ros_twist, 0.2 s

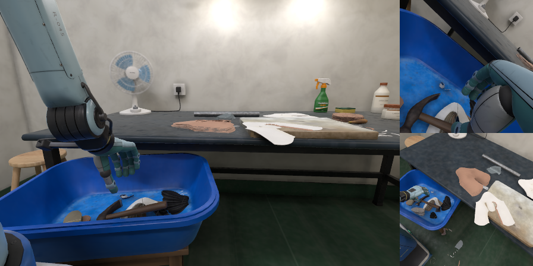R 643 5 603, 18 -4 -98, 97 17 17, 54, tips 17 20 148, 25 92 149, 5 92 149, -15 92 145, -33 94 130. Camera 155 -288 865, 97 9 -23, 9 -100 -1

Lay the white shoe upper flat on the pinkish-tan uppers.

twist: {linear: {x: -0.003, y: -0.202, z: 0.073}, angular: {x: 0.22, y: -0.37, z: -0.25}}
gripper: {position: 0.054}
thumb: {thumb_x: 0.000, thumb_y: 0.000, thumb_z: 0.000}
index: {index_x: 0.000, index_y: 0.000, index_z: 0.000}
middle: {middle_x: 0.000, middle_y: 0.000, middle_z: 0.000}
ring: {ring_x: 0.000, ring_y: 0.000, ring_z: 0.000}
little: {little_x: 0.000, little_y: 0.000, little_z: 0.000}
